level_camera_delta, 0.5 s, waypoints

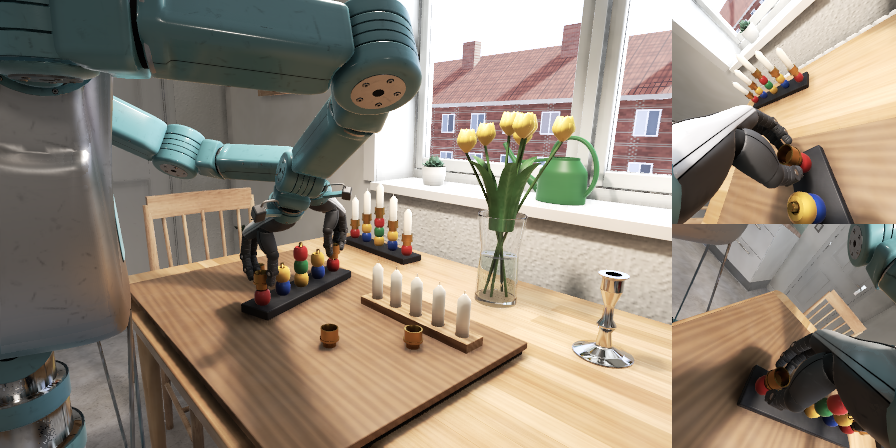R -138 276 770, 1 100 0, -68 1 73, 35, tips 15 22 124, 24 72 125, 6 72 125. L -6 277 959, 0 100 0, -35 0 -94, 35, tips 15 -22 124, 24 -72 125, 6 -72 125. Base. Camera 374, 0 23 97, 100 0 0

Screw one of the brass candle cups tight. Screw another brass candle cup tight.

R499501499500448501501t500499500i500501500m500501500 L500500499500448500501t500500499i500500500m500500500 B500500500
